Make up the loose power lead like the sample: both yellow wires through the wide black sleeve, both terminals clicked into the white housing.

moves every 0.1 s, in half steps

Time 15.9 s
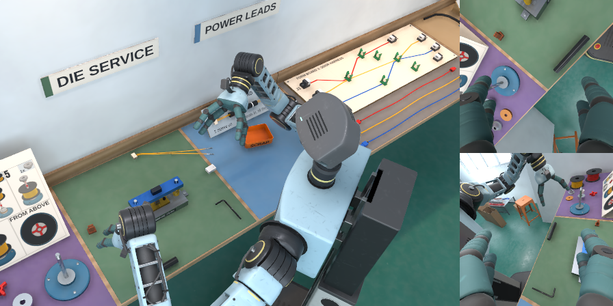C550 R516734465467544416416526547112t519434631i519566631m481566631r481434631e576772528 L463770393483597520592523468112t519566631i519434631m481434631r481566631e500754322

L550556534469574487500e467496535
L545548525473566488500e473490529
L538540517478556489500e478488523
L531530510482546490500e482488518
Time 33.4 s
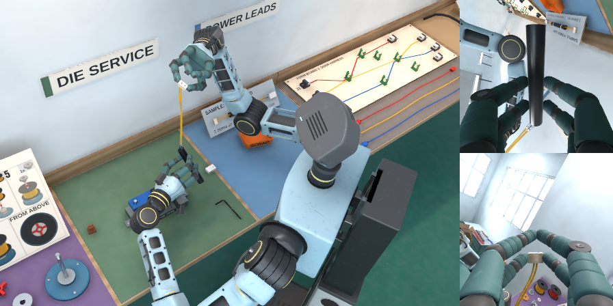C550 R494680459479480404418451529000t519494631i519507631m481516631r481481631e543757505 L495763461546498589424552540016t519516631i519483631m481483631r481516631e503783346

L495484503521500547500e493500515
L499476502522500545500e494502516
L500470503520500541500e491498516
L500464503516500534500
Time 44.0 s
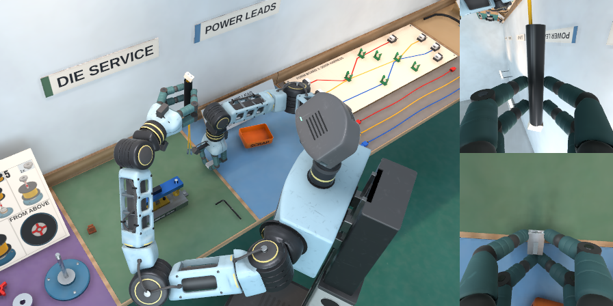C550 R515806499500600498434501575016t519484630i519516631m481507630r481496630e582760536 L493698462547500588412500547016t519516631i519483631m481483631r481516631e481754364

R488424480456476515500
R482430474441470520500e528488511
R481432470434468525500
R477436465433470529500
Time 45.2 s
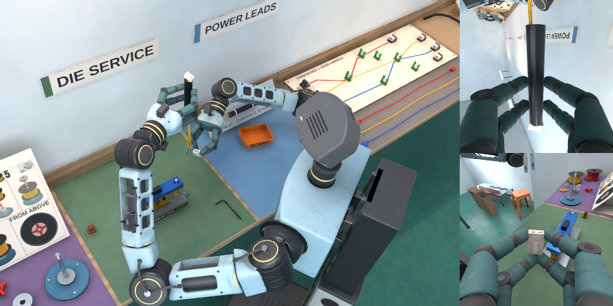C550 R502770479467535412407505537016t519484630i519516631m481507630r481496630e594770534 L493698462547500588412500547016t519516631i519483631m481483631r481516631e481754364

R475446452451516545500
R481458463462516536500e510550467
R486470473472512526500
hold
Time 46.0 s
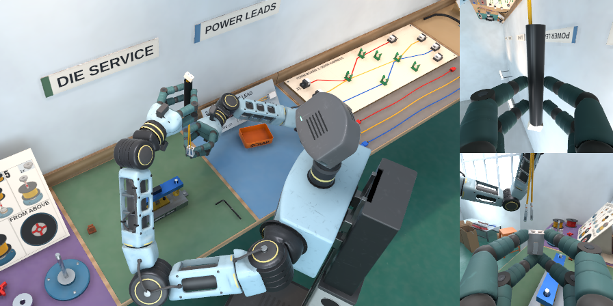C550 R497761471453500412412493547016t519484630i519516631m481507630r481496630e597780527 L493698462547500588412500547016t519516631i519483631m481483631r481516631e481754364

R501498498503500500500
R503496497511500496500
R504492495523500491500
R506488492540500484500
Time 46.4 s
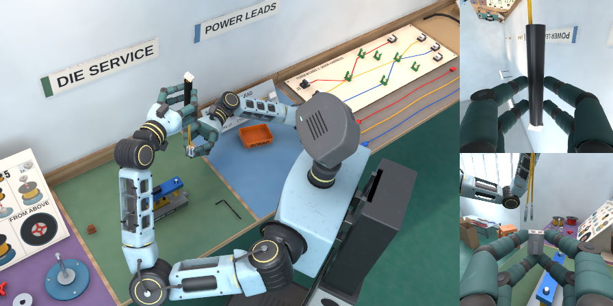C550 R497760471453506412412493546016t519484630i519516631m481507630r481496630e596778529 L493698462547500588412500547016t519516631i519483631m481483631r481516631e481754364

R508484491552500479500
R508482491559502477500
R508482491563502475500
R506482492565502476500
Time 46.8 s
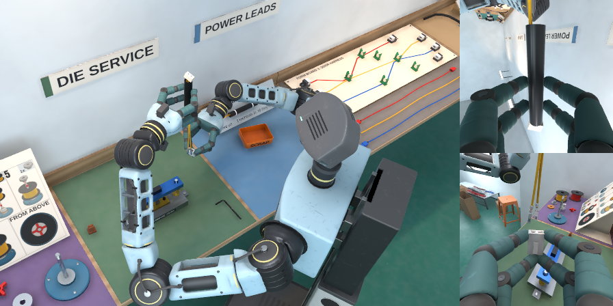C550 R498758469456539419411489543016t519484630i519516631m481507630r481496630e590765536 L493698462547500588412500547016t519516631i519483631m481483631r481516631e481754364

R506482492562502477500
R505484494552502482500
R505488494540502484500
R504492495523502491500
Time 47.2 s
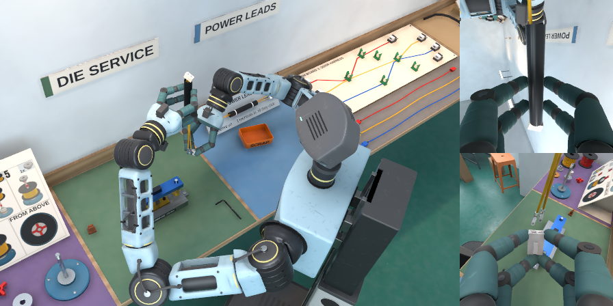C550 R499757469462568437410486540016t519484630i519516631m481507630r481496630e579754537 L493698462547500588412500547016t519516631i519483631m481483631r481516631e481754364

hold
R503498500
hold
hold
R501498493
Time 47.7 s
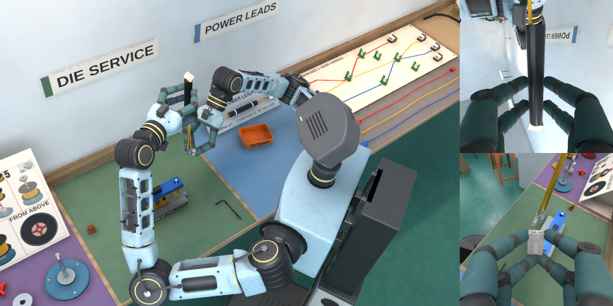C550 R499756469463571441410486540016t519484630i519516631m481507630r481496630e578753537 L493698462547500588412500547016t519516631i519483631m481483631r481516631e481754364

R499500489501498498500
R497500485
R495500485
R495498488
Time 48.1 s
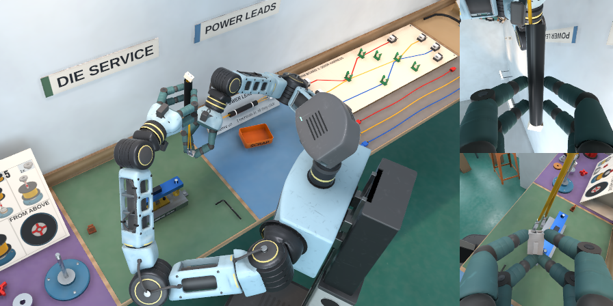C550 R499756467464572441409487540016t519484630i519516631m481507630r481496630e575753536 L493698462547500588412500547016t519516631i519483631m481483631r481516631e481754364

R496498489
R498496490500500503500
R496496489
R498494490502500507500
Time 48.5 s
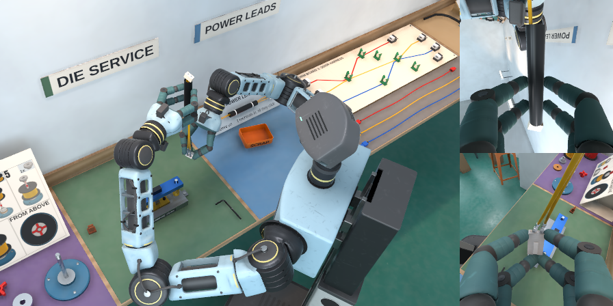C550 R498756465463572441409486539016t519484630i519516631m481507630r481496630e574753535 L493698462547500588412500547016t519516631i519483631m481483631r481516631e481754364

R498494493501500508500
R501496496497500513500
R501498498490498518500
R501502498476496522500
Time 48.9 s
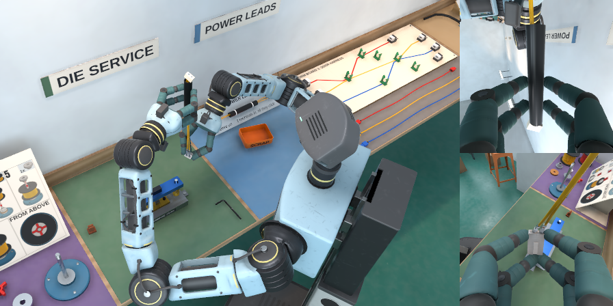C550 R497755464459568440410481540016t519484630i519516631m481507630r481496630e576754536 L493698462547500588412500547016t519516631i519483631m481483631r481516631e481754364

R500506497462492526500
R498510499451490527500
R498512499445490527500e560566488
R496510499441492523500
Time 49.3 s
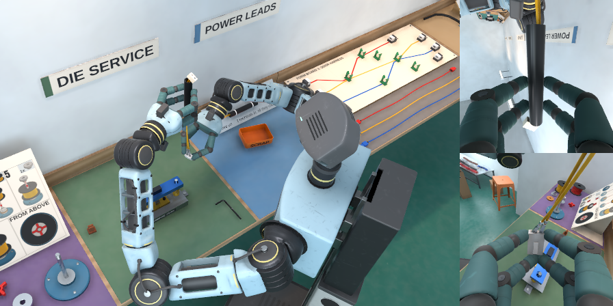C550 R497756463454544423411477540016t519484630i519516631m481507630r481496630e585763536 L493698462547500588412500547016t519516631i519483631m481483631r481516631e481754364

R496510499439494519500
R496510499440496512500
R497508500445496506500
R498504499457498501500
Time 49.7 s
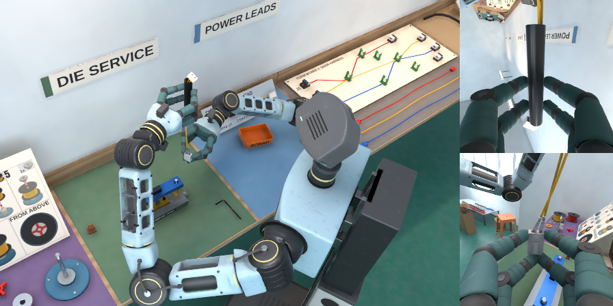C550 R496757463454511412411485544016t519484630i519516631m481507630r481496630e591776530 L493698462547500588412500547016t519516631i519483631m481483631r481516631e481754364

R500500500470498498500
R500494500484500497500
R502490501 Lt500497499i500505499m500507498
R502486501
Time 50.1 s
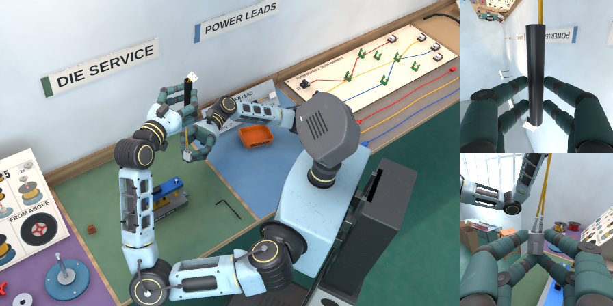C550 R495757464455500411411492545016t519484630i519516631m481507630r481496630e592780527 L493698462547500588412500547017t519516631i519483631m481483631r481516631e481754364

R503486500
R501490498
R501494498
hold
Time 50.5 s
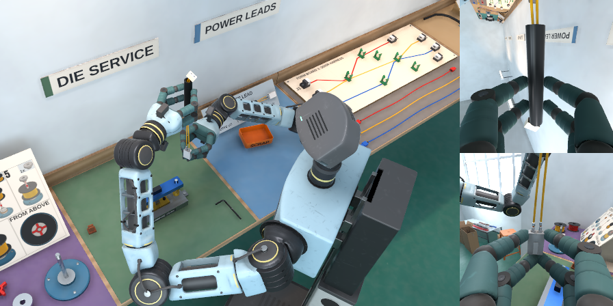C550 R495755464455500411411492545016t519484630i519516631m481507630r481496630e592779527 L493698462547500588412500547017t519516631i519483631m481484631r481516631e481754364

hold
hold
B499499496
B497495484
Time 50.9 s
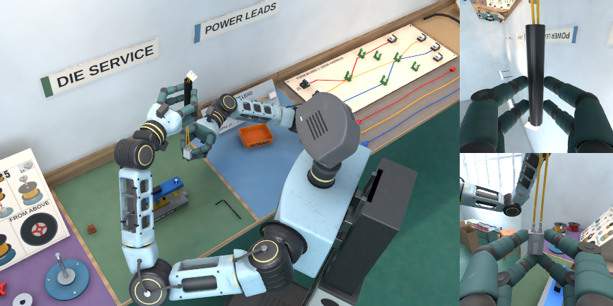C550 R496755464454500411411492545016t519484630i519516631m481507630r481496630e592779527 L493698462547500588412500547017t519516631i519483631m481484631r481516631e481754364

B492489467
B488483450
Rt500509497i500483493 B485479439
B485478434
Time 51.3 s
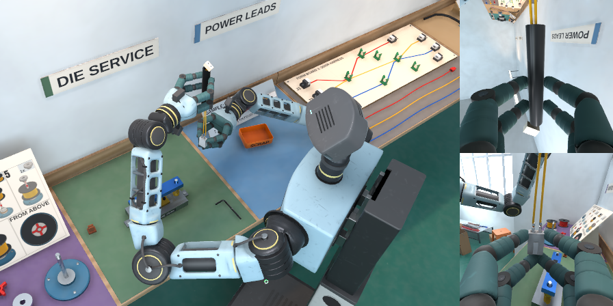C550 R509755479443500418418492556016t519484630i519516631m481507630r481496630e613779529 L507698477558500581419500558017t519516631i519483631m481484631r481516631e482754382

B485479437
B487482447
B491487462
B496494480
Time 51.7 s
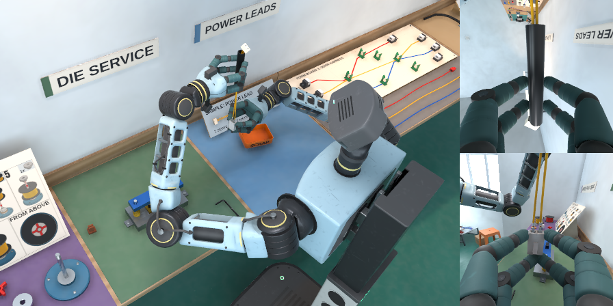C550 R530755495431500427428492568016t519484630i519516631m481507630r481496630e639779528 L527698494570500571429500570017t519516631i519483631m481484631r481516631e487754403

hold
hold
hold
hold
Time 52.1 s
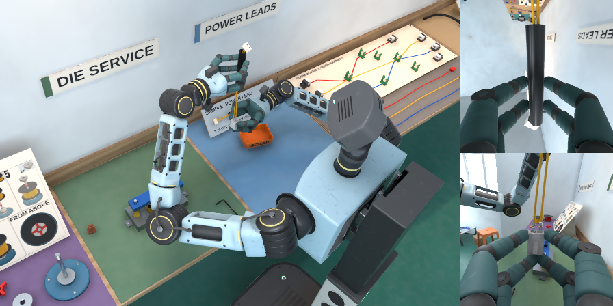C550 R529755495431500428428493569016t519484630i519516631m481507630r481496630e640779528 L526698494571500571429500571017t519516631i519483631m481484631r481516631e487754404

hold
hold
hold
hold
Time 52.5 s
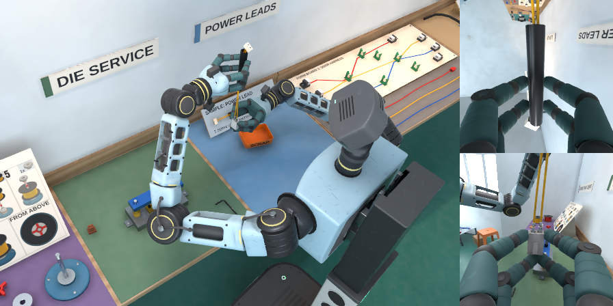C550 R530755496431500428428492569016t519484630i519516631m481507630r481496630e641779528 L527698494571500571429500571017t519516631i519483631m481484631r481516631e487754404

hold
hold
R503512497 L501514498
R503528497498502499500 L499528502498500499500
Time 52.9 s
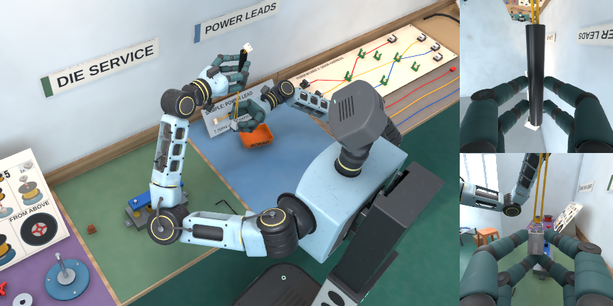C550 R530756495431500428428492569016t519484630i519516631m481507630r481496630e641779528 L527699494571500571429500571017t519516631i519483631m481484631r481516631e487755404

R503542497495504496500 L493544505495498496500
R503550497494508492500 L489552509492496494500
R504556495489512488500 L483562517488492490500
R505560494486516483500 L476570525483486486500
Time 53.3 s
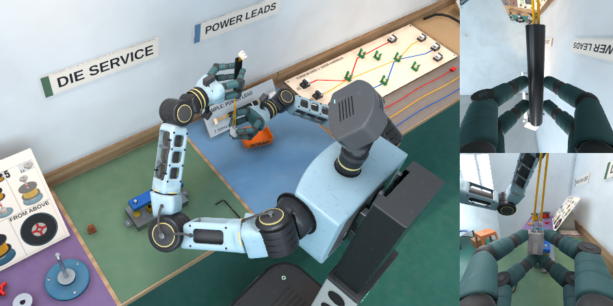C550 R530765495427500432432499573016t519484630i519516631m481507630r481496630e644782525 L525708497568500573427507568017t519516631i519483631m481484631r481516631e488760401

R506564492481522476500 L467576535476476482500e501518464
R508564491478526471500 L459582542470466480500
R509564489474530462500 L450588549460454476500
R510560488472534455500 L446596554451448477500
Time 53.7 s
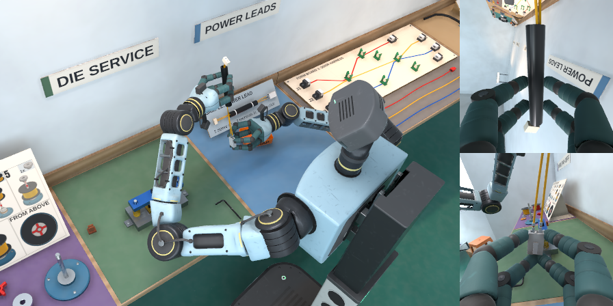C550 R531776494418506443446521581016t519484630i519516631m481507630r481496630e651781524 L517723505553507585418529549017t519516631i519483631m481484631r481516631e488762395

R513550485470534448500 L449596554443444478500
R516540482469532447500 L453594549439444482500
R522528477467530443500 L458592546434444485500
R526520472465528439500e500466521 L462596541428444489500
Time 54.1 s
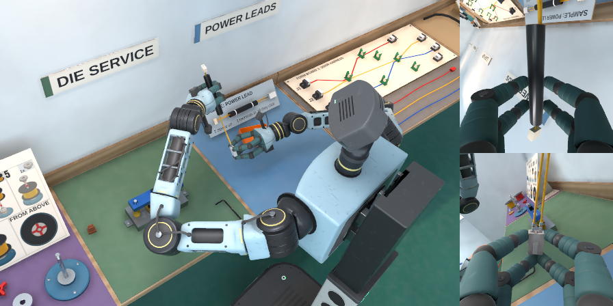C550 R534784491413525457473550583016t519484630i519516631m481507630r481496630e656770531 L508740514527535590413549507017t519516631i519483631m481484631r481516631e486755394

R529514469463526432500 L469602537423444492500
R530508468460524424500 L477612527412446496500
R533504465459522418500 L486622520403448499500
R535502462457516418500 L498628509401456502500
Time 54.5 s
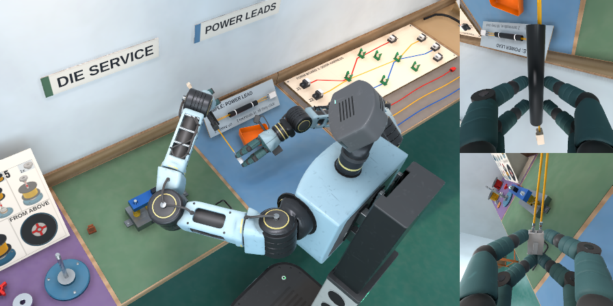C550 R539786485425552459511571569016t519484630i519516631m481507630r481496630e653770532 L504762518505576565420542457017t519516631i519483631m481484631r481516631e487747409

R535502462453510423500 L507630501404466505500
R530506465452504433500 L515628492412476504500
R525512471451500443500 L519624487422484505500
R517522477456498452500 L519616484438490502500e559506582
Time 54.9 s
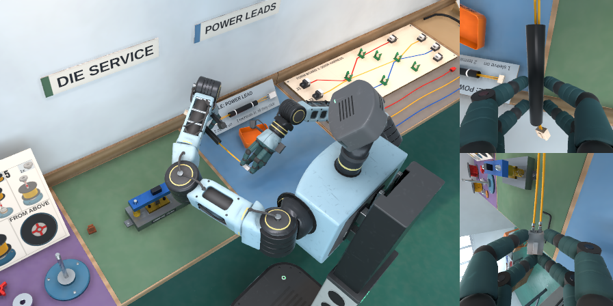C550 R544788480447564445543577548016t519484630i519516631m481507630r481496630e645771533 L506785517497598521428512432017t519516631i519483631m481484631r481516631e495744429

R513530485461498462500 L519608484450496500500e553512561
R506540490472500471500 L514596486467498496500i500506498
R504546493478500479500 L509588489480500496500
R500552497486500486500 L506576492490500497500
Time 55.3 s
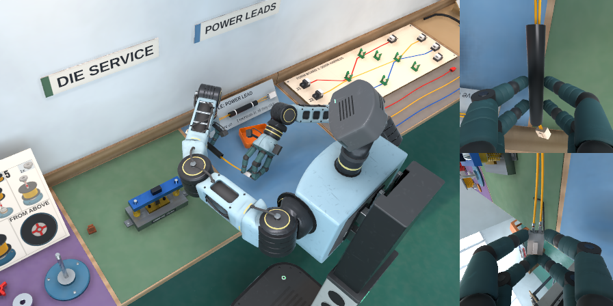C550 R546795478458562433555575535016t519484630i519516631m481507630r481496630e642774532 L508802514499600501429500430017t519516631i519483631m481484631r481516631e503747437

R498554499 L502566494
R498552499495500496500 L503556497
R498546499 L500550497
R500538500 L500540497
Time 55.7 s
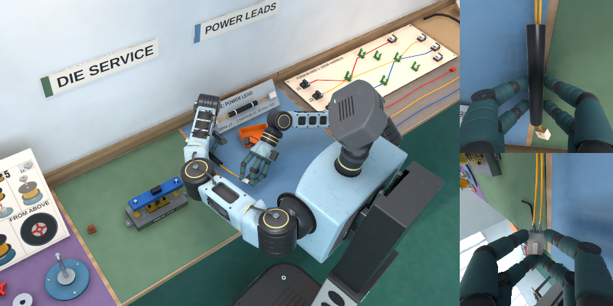C550 R545803479460560431558575532016t519484630i519516631m481507630r481496630e642777530 L508812514500600499428500430017t519516631i519483631m481484631r481516631e505752438

R500530500501500498500 L500530497
R500520500 L500518497
hold
hold
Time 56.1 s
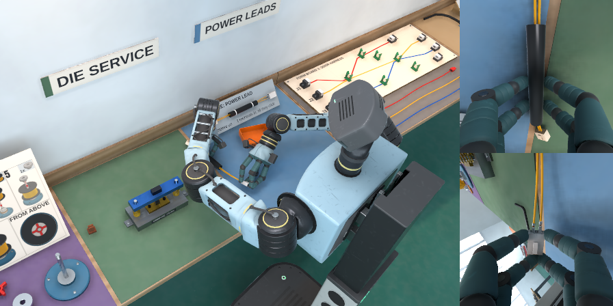C550 R545807479460561431558575533016t519484630i519516631m481507630r481496630e643778529 L508815514500600500429500430017t519516631i519483631m481484631r481516631e506754438

hold
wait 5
L500496497t500498500i500504499m500504499r500496499
Lt500499500i500501500m500501500r500499500
Lt500501500i500499500m500499500r500501500
